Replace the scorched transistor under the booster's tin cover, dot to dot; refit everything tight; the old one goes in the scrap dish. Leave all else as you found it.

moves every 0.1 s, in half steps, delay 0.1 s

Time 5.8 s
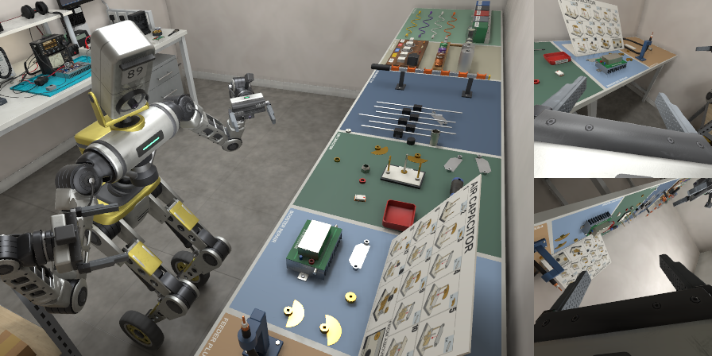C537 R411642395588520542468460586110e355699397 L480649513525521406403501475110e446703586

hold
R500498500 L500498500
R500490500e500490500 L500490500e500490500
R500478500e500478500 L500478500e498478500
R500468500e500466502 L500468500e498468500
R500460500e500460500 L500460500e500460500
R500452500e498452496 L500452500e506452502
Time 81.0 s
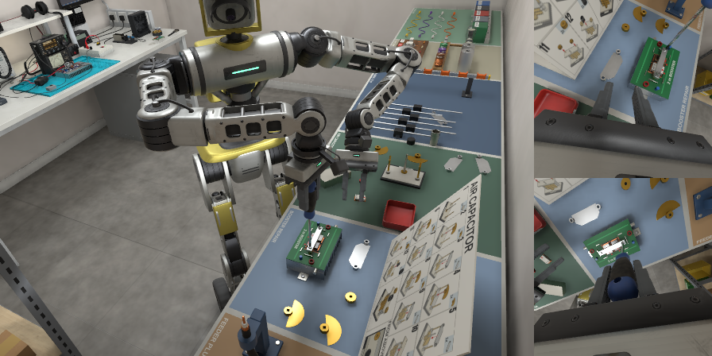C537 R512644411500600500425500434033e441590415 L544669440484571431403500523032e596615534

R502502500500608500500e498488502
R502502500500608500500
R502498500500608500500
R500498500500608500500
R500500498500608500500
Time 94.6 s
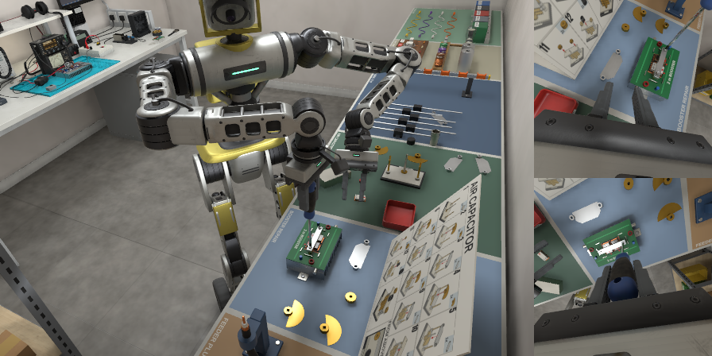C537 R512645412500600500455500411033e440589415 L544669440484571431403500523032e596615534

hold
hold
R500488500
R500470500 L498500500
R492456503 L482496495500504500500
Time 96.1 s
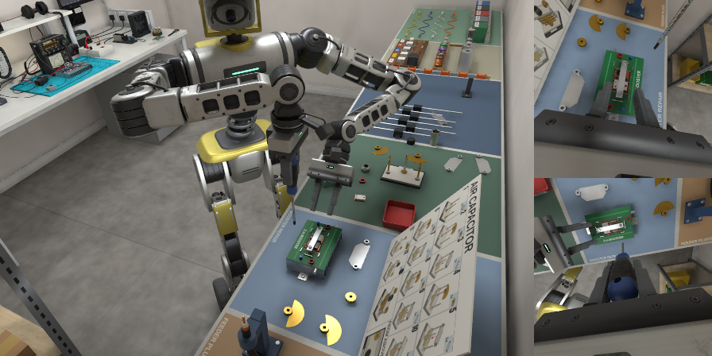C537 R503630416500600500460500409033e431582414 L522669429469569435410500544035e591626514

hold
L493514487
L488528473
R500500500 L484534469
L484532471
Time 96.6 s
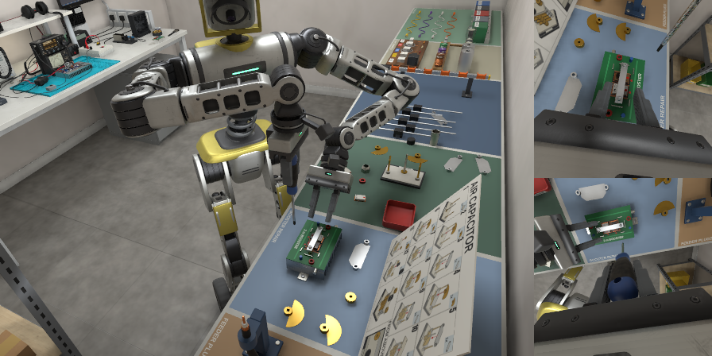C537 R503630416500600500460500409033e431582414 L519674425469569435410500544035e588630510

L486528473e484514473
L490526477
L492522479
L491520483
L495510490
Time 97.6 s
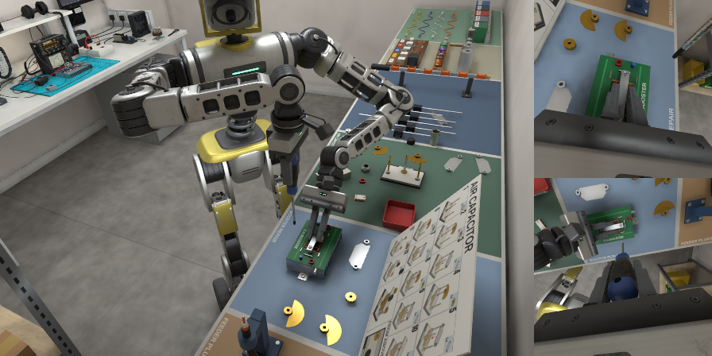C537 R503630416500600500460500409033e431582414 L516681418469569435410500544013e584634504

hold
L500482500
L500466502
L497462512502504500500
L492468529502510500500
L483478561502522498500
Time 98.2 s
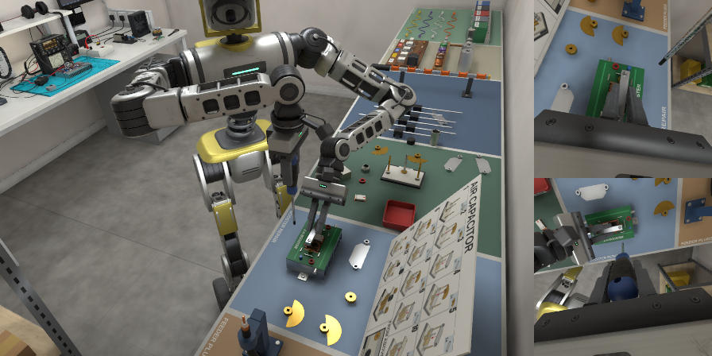C537 R503630416500600500460500409033e431582414 L515674421466570437412500547013e586630505

L479494591502532498500e529468542
L489508605502534498500e533462561
L507518611502534500500e534456577
L529530607502530500500e531450587
L546538598500526502500e523444588
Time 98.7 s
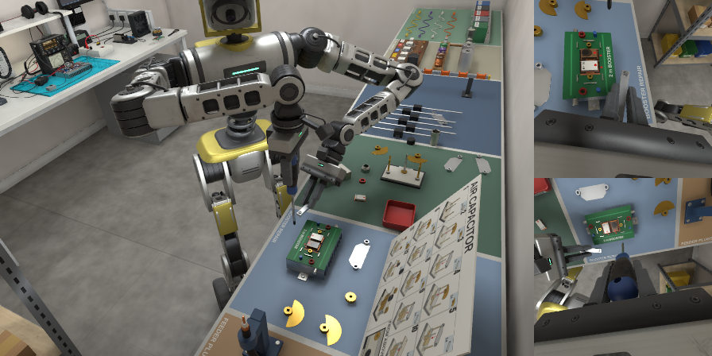C537 R503630416500600500460500409033e431582414 L514675446452571449428500569013e593622518

L551540590500524502500e516444578
L549538582498520502500e509446561
L541534566498516502500
L532530549498512502500
L519530532500508500500
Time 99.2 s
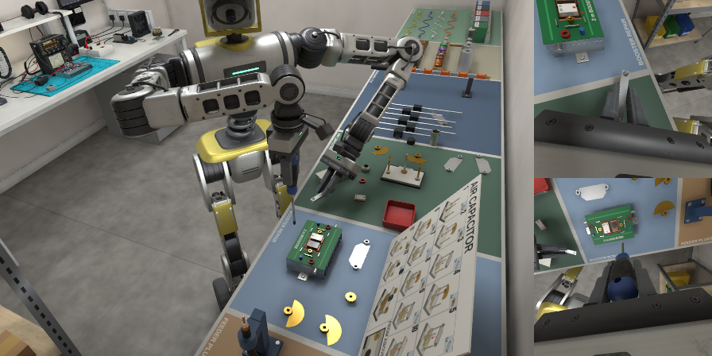C537 R503630416500600500460500409033e431582414 L527685468442569458441500581013e597608537

L509530517
L503530506500502500500
L500526502500502500500
L500516500
hold
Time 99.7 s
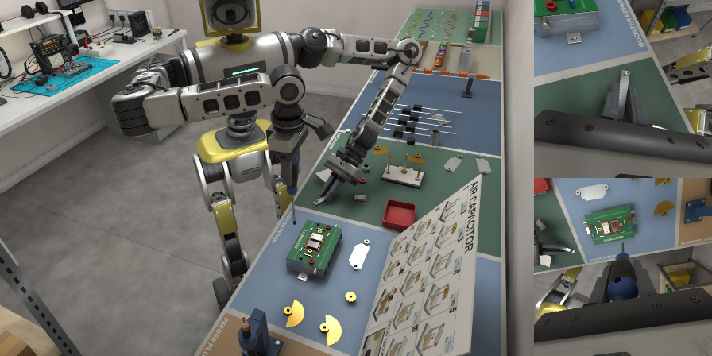C537 R503630416500600500460500409033e431582414 L529693471441569460444500583013e597610537

hold
hold
hold
hold
L500502502500500500521
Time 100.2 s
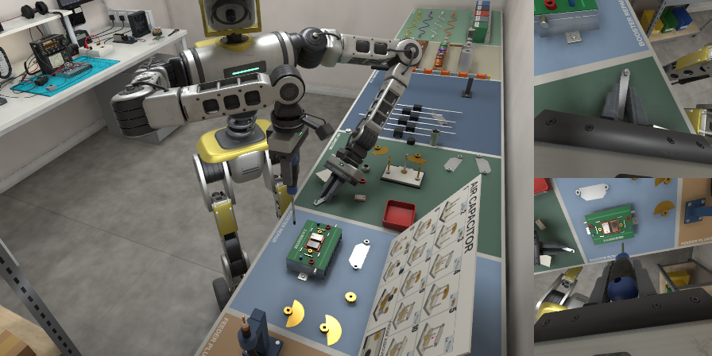C537 R503630416500600500460500409033e431582414 L529693471441569460444500583013e597610537

hold
L502500500
hold
L502498500
L508484505
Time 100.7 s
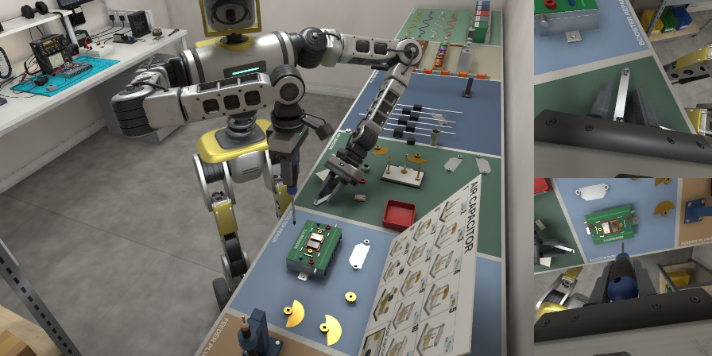C537 R503630416500600500460500409033e431582414 L529693471441569460444500583034e597610537

L513464507
L518452497500498500500
L518450477502494498504
R500500500 L509456441504486496500
L500466408506480497503
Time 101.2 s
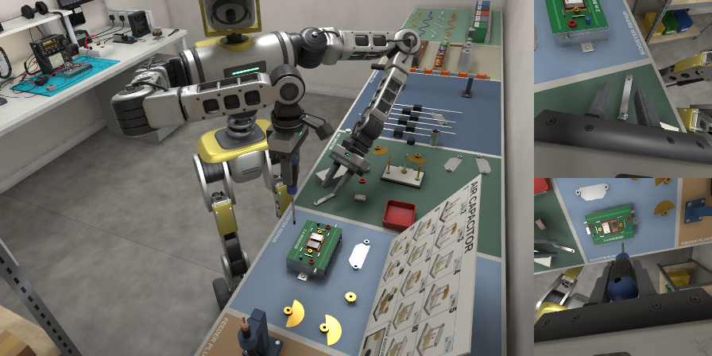C537 R503630416500600500460500409033e431582414 L533683468443571458441500580038e596605543

L493470391506478497500
L491470389506476495500
L481470394506470495500e496522407
L466472401506466495500e486528401
L459474414504464494500e478534406
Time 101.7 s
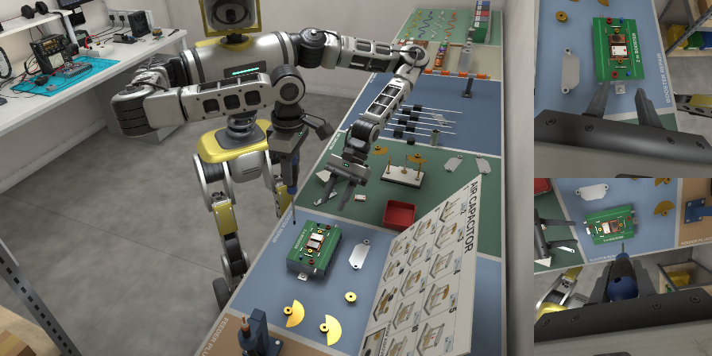C537 R503630416500600500460500409033e431582414 L528674437459576450422499562041e596612516

L455478432502466496503e473532416
L464484453500472498500
L472488470500480500500
L485494485500490500500
hold
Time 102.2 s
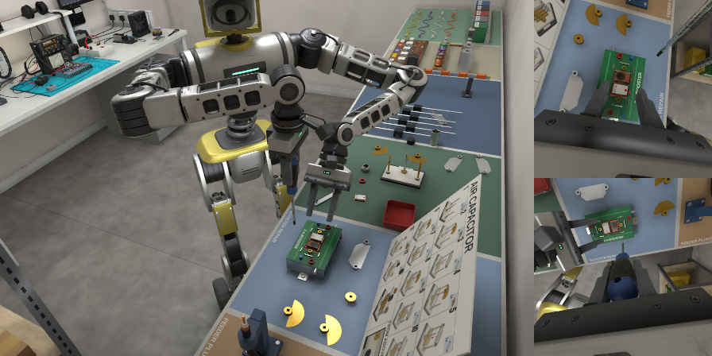C537 R503630416500600500460500409033e431582414 L519669425472578444410500544044e591618502

hold
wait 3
L500502502
hold
hold
hold
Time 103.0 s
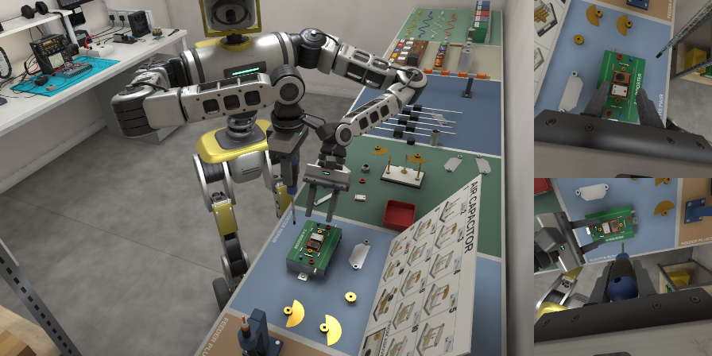C537 R503630416500600500460500409033e431582414 L519670425472578443410500544044e590618501

L495516490
L490532477
L486538473
L486536473
L488532477
L490526479
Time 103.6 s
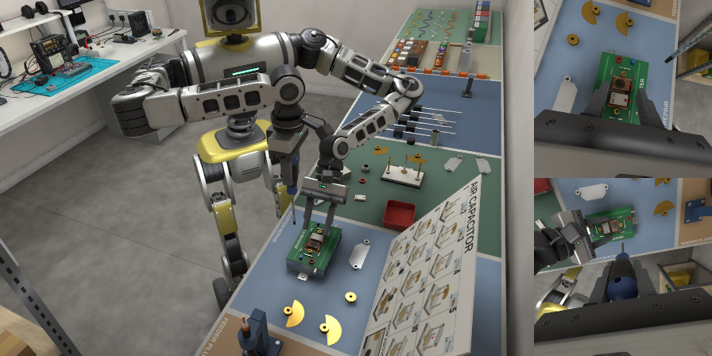C537 R503630416500600500460500409033e431582414 L517677419472578444410500544044e586623496

L491524483
L493522485
L497512492
L500504498500500500460
L500500500500500500460
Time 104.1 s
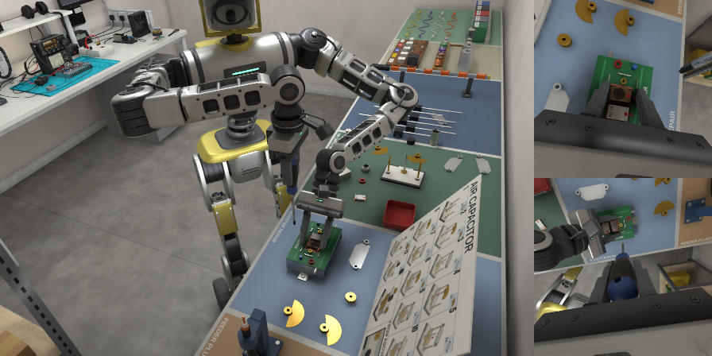C537 R503630416500600500460500409033e431582414 L515683415472578443410500544041e583626493

L498500500500500500471
hold
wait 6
L498482500e504486496
L500466500e508478497
L510462505e516474505
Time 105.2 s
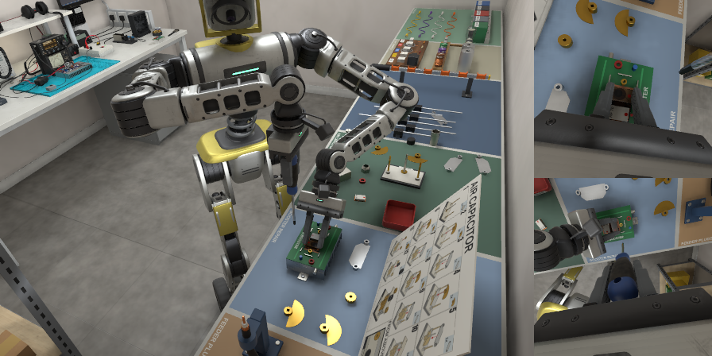C537 R503630416500600500460500409033e431582414 L514682415472578443410500544029e583626493

L525468512500502500500
L552480524500506500500
L575492536500510500500
L591500546502512500500
L596500548502510500500
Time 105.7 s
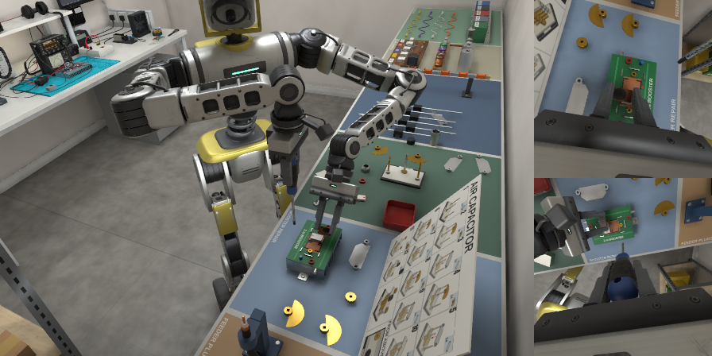C537 R503630416500600500460500409033e431582414 L525675420470578445412500548029e590618501

L598500548500510500500
L598502550500512500500e522458580
L600504552500512500500e514460575
L598506552500512500500e506474573
L596508554500512500500
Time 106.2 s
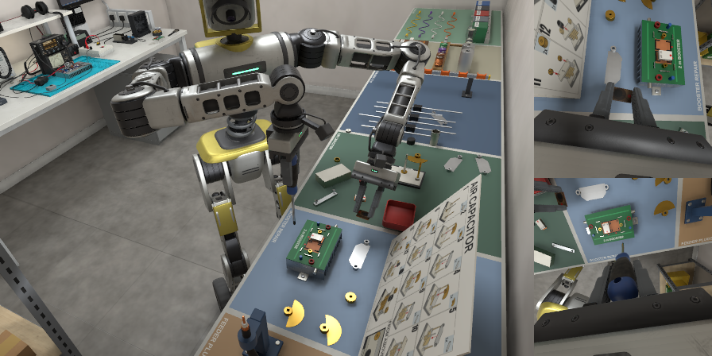C537 R503630416500600500460500409033e431582414 L555675435464578449418500557029e598605528

L594508554500512500500
L584506547500512500500
L569504540500510500500
L550504530498508500500
L534504521
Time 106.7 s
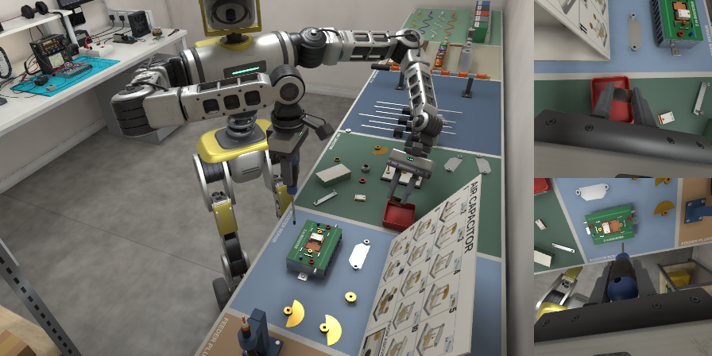C537 R503630416500600500460500409033e431582414 L576677447459578452423499564029e597603539

L517502509
hold
hold
L493520491
L487542485500502500500
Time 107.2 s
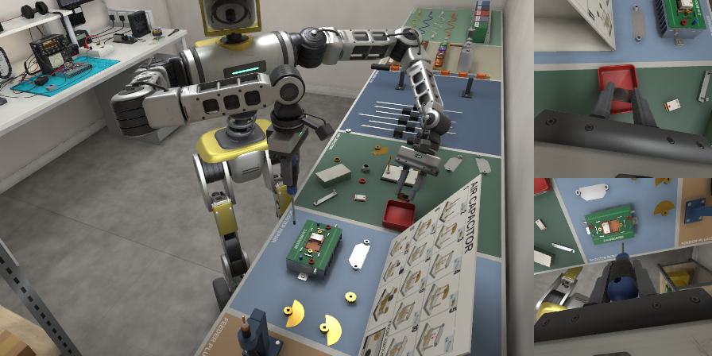C537 R503630416500600500460500409033e431582414 L581678450459577452424500565029e597603540

L487550485
L491546487
L493540491
L496534496
L498518498
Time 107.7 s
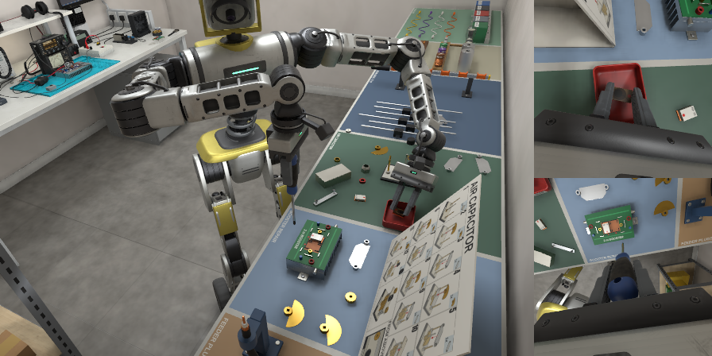C537 R503630416500600500460500409033e431582414 L578690446458577453425500566029e597609533

hold
L500500500
hold
L500502500500500500514
hold
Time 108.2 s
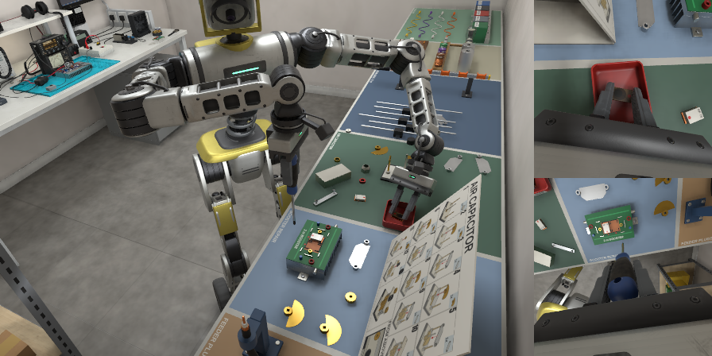C537 R503630416500600500460500409033e431582414 L578692446458577453425500566043e597610532

L500500500
hold
L502496500
L504478504
L505460508500502498500
L505452514499512488500
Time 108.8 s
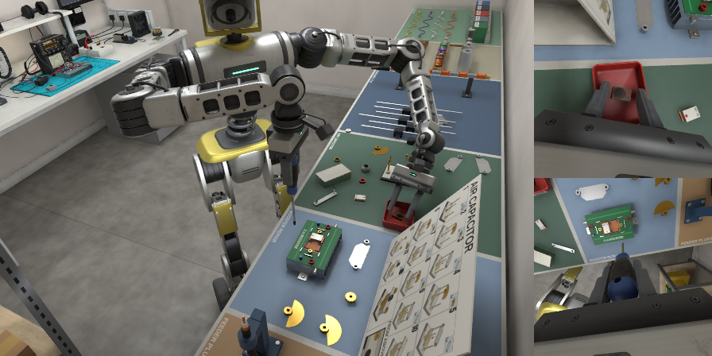C537 R503630416500600500460500409033e431582414 L579689447458577452425500566043e597609533

L502454522500526480500
L496470526500538472500
L492486527499548466500
L492494527499552466500
L492496527501554468500
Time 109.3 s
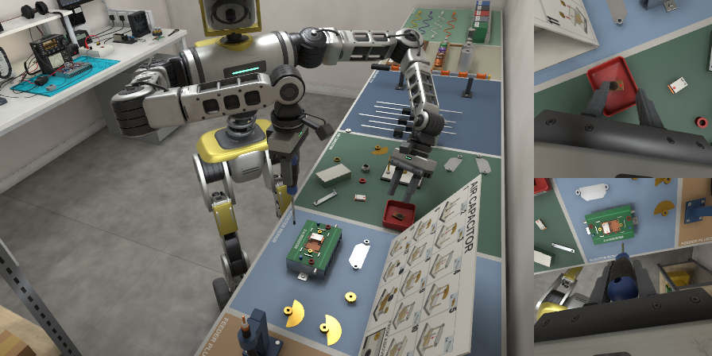C537 R503630416500600500460500409033e431582414 L578680453465587464452516586043e597603538

L492494527502554470500
L492494527504556470500
L490494525506558472500
L488496521506558476500e503494482
L486496519508558481500
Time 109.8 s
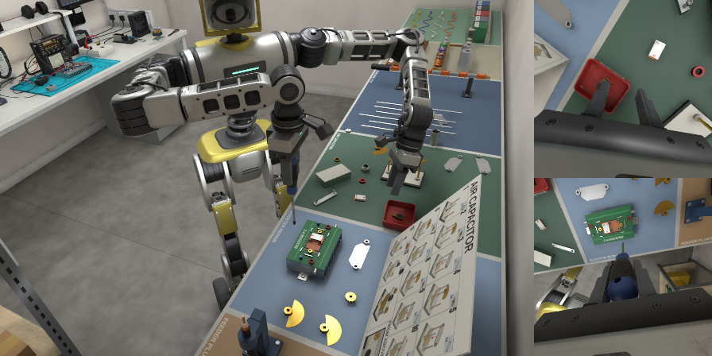C537 R503630416500600500460500409033e431582414 L575679460477596483509519598043e598603538

L485496517509558483503
L481498516511558483500
L481496512513560485500
L479498508515560489500
L477498506515560491500
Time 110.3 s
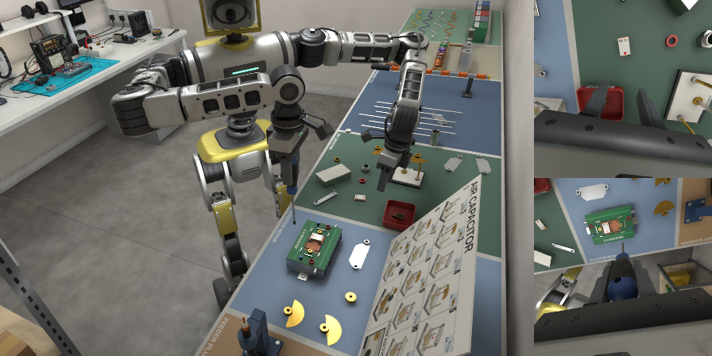C537 R503630416500600500460500409033e431582414 L570678465490599506567503574046e598603527

L476500504517560493500
L474500502518560495500e495502439
L472500500520558498500
L470498498522558500500
L468500495522558504500
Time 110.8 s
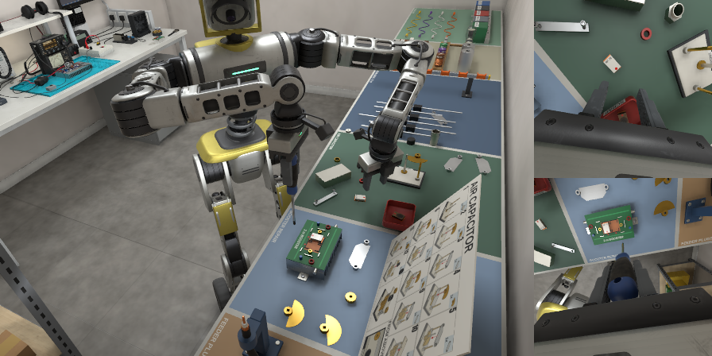C537 R503630416500600500460500409033e431582414 L564678465501597524595491531046e597604515

L470500496524556506500
L470500496526554506500
L472500496523552508500
L478498496519540508500
L486498499513526507500
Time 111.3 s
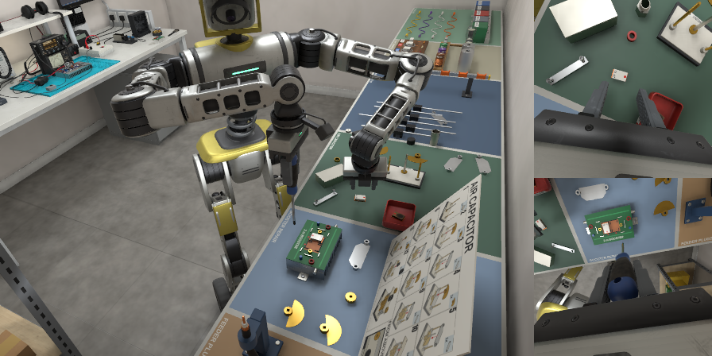C537 R503630416500600500460500409033e431582414 L555677464513590543597497476046e590608495

L492500499508514505500
hold
hold
hold
L503518508506496497500
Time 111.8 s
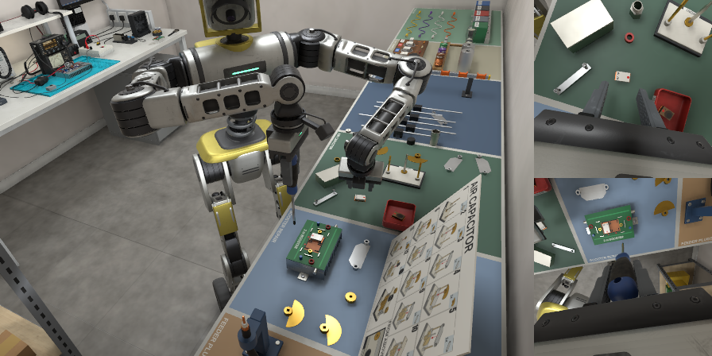C537 R503630416500600500460500409033e431582414 L554677464514588545595500469046e589608493

L507536517510492495500
L508544523512492497500
L508542523510494499500
L506536521506496498500
L505530518502498498500
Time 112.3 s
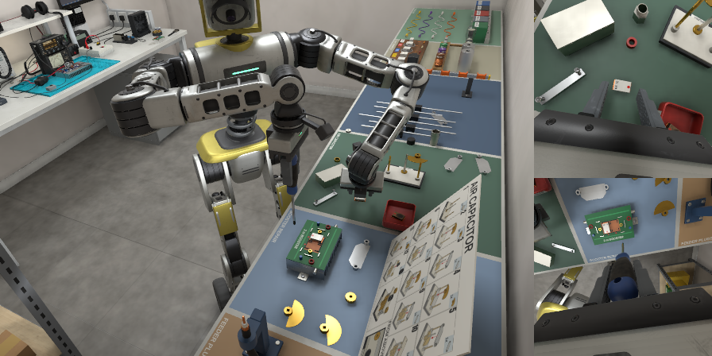C537 R503630416500600500460500409033e431582414 L556688469514583554597500475046e588613493

L505526516
L503524514
L503514508
L502504502500500500460
L500500500500500500460
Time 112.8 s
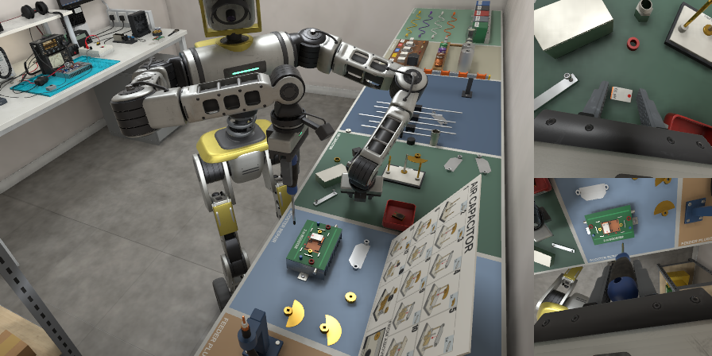C537 R503630416500600500460500409033e431582414 L557693472514583554597500475029e588615495

L498500500500500500471
hold
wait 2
L500482498500498500500
L498464496498494498500
L497460482489482491500
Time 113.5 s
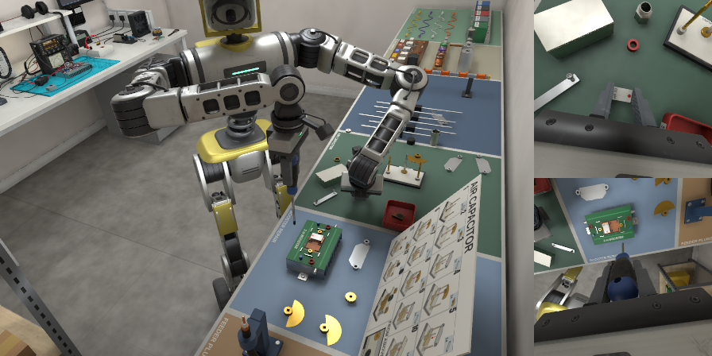C537 R503630416500600500460500409033e431582414 L557689472513583554597499477029e589614495

L496468470481466484500
L493476459475454482500
L492482455473450484500e506480502
L492482453473448484500e504482500
L492482453473446486500
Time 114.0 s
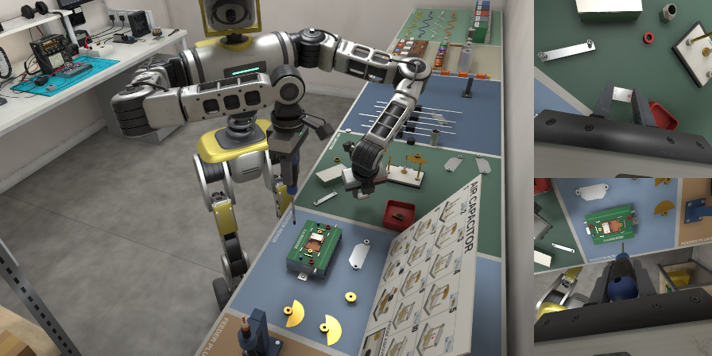C537 R503630416500600500460500409033e431582414 L555682461508592538596483521029e590609496

L492484453475446490500
L492484453475444492500
L490484455477442492500
L485484457478442494500
L481486456478444498500
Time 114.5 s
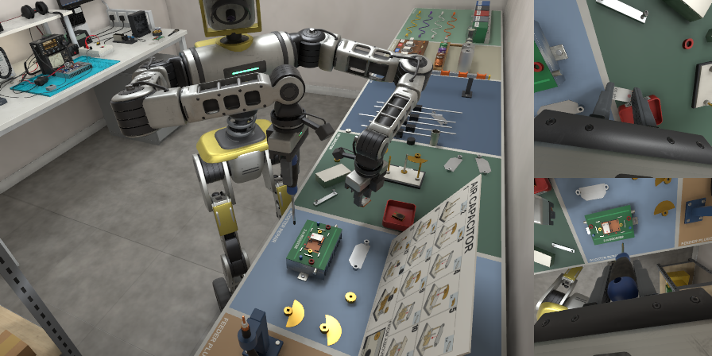C537 R503630416500600500460500409033e431582414 L552678449501598520573486566029e591608497

L479490458478444500500
L477490460480442502500
L473490460481440507500
L469492461481440509500
L467494463483442511500
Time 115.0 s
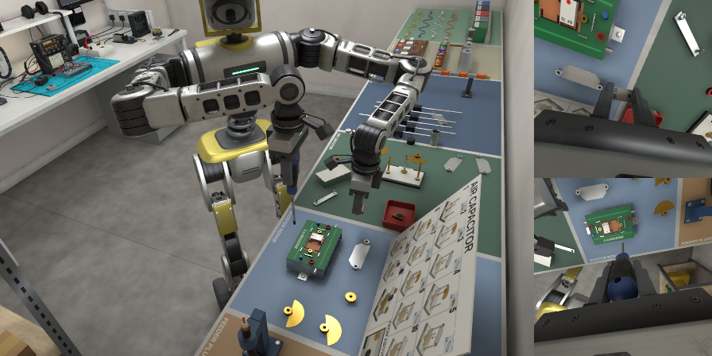C537 R503630416500600500460500409033e431582414 L546675438493600500527502596029e591609497

L463496463483442513500
L461496463485442515500
L457498466487442517500e493514491
L454500468486444519500e491514489
L452500468486444521500
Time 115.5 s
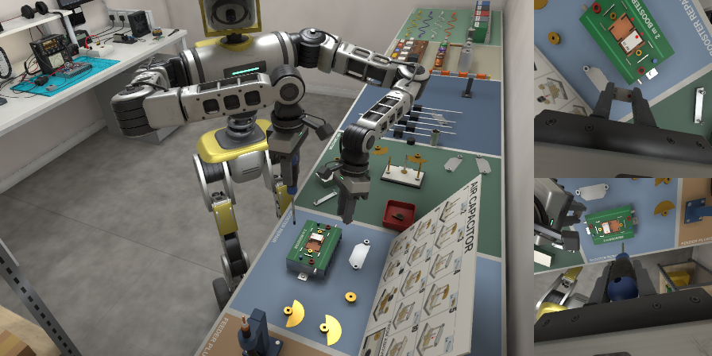C537 R503630416500600500460500409033e431582414 L534674427485596477466517593029e589613494

L450500468486444525500
L450500470488446527500
L450500468490446529500
L452500470491448531500
L456500472491452531500
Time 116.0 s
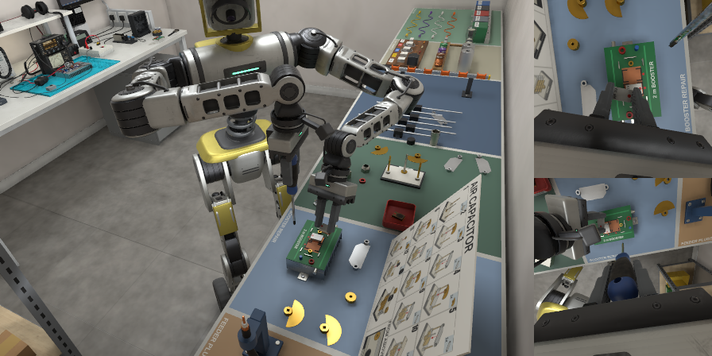C537 R503630416500600500460500409033e431582414 L521674419478589459425512565029e585620492

L466500477494464526500
L475500484497476518500
L489498493497486508500
L496498498
L500500500500500500500
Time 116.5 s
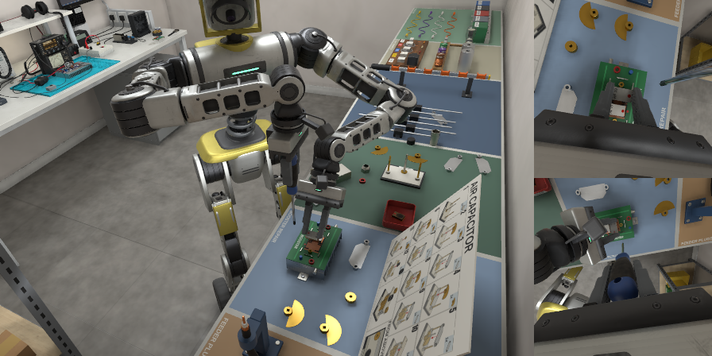C537 R503630416500600500460500409033e431582414 L515674415476583449410500544029e581628491

hold
hold
hold
hold
L500512500512500501500
L500524500524500504500
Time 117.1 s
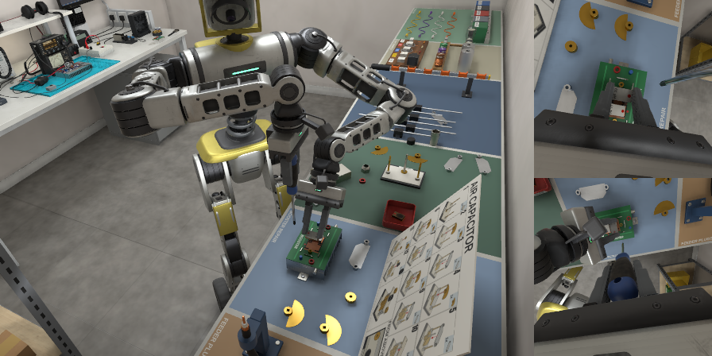C537 R503630416500600500460500409033e431582414 L515675415475584452410498544029e581627491

L498526500524500504500
L498524500520500502500
L500520502512500501500
L500518500
L500514500
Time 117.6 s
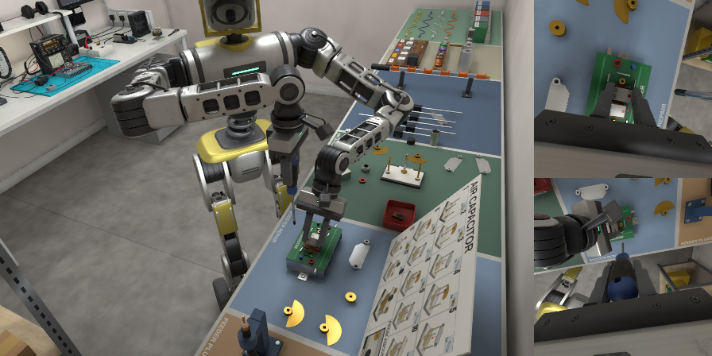C537 R503630416500600500460500409033e431582414 L514681415473590465410490543029e578628487

L500508500
hold
L502500498
L502500496
L502500494
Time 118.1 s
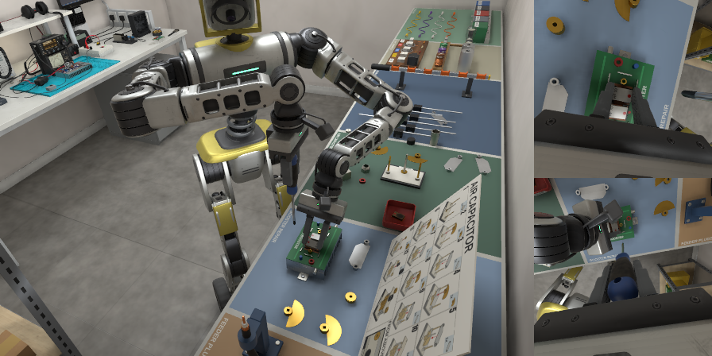C537 R503630416500600500460500409033e431582414 L515683415473590465410490543029e577629487

L500500496492500499500
L500500498484500499500
L500502498480500498500
L498500500482500501500
L500502502484500497500e507504515
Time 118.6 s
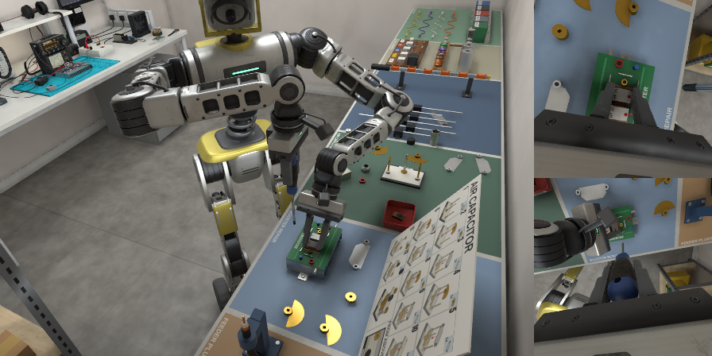C537 R503630416500600500460500409033e431582414 L515683414474586456410496544029e579630490

L500504502488500497500
hold
L500506502498500500514
hold
hold
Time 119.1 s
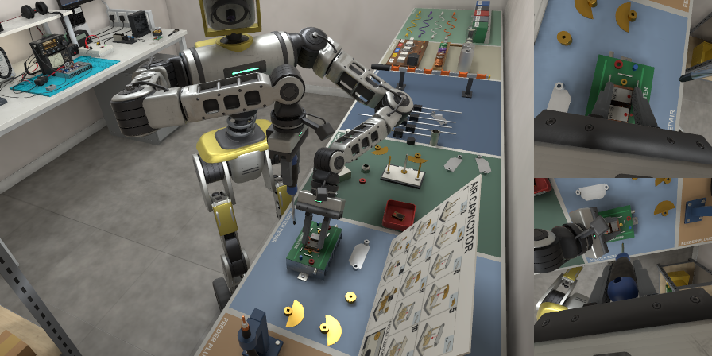C537 R503630416500600500460500409033e431582414 L515683415475583449410500544043e580631493

hold
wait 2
L503480506
L507462515
L512454527500504500500
L515458543502508500496
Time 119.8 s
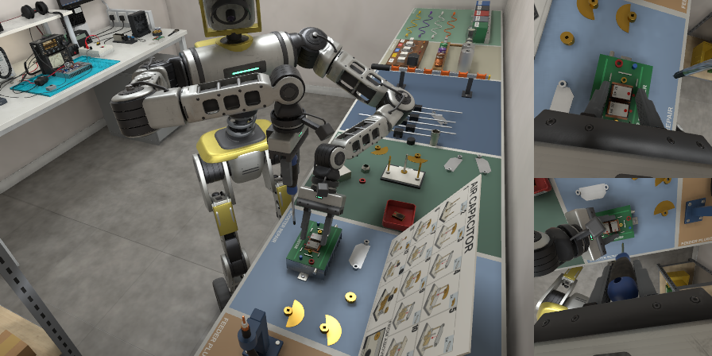C537 R503630416500600500460500409033e431582414 L516678417475583449410500544043e583628495

L523476566500516502500
L529498589500522502495
L532510601500526502500
L534512603498528504500
L536512603498528504500
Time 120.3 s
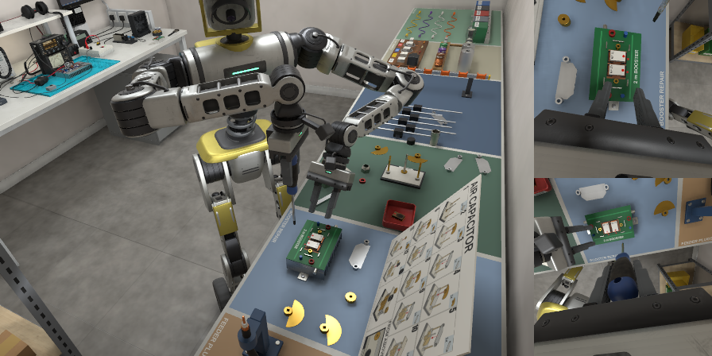C537 R503630416500600500460500409033e431582414 L522675436467582454418499558036e592622511

L536512603498526504500
L538512601496526504500
L540514598496526506497
L537512585496522504500
L530510571496518504500
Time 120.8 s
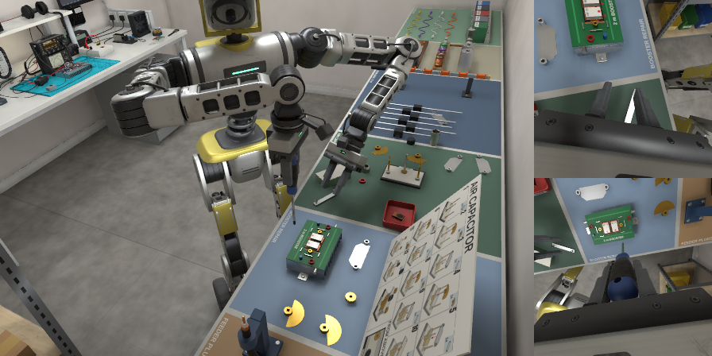C537 R503630416500600500460500409033e431582414 L534678467452578461436499577033e596604545

L522508554496514502500
L515506537498510502500
L507502519
L502502504500502500500
hold
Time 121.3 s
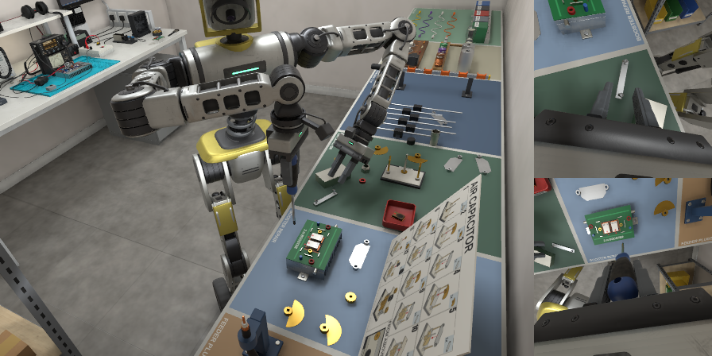C537 R503630416500600500460500409033e431582414 L538679477447577464443500582033e595599551

L500500500
hold
hold
L489516493
L477532486
L475538484
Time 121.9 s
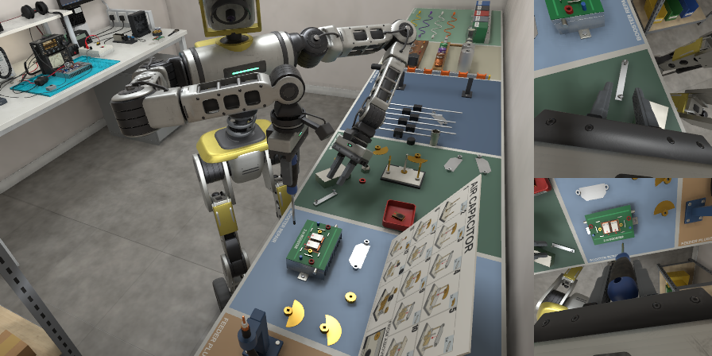C537 R503630416500600500460500409033e431582414 L536682476447577464444500583033e595600550

L477536484
L479532486
L481526486
L483524489e502520472
L485520491e502516478
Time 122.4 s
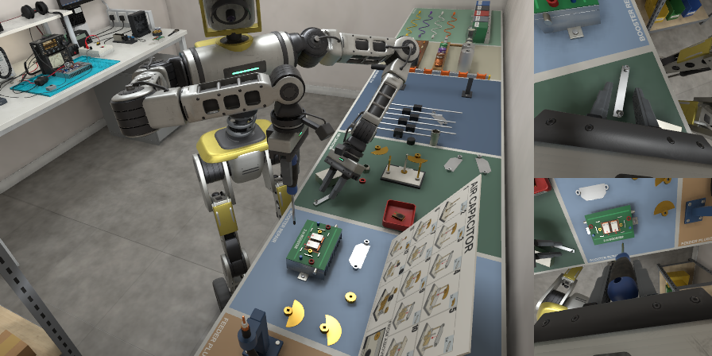C537 R503630416500600500460500409033e431582414 L530691472447577464444500583033e596610542

L493512493
L498504500500500500467
L500500500
hold
hold
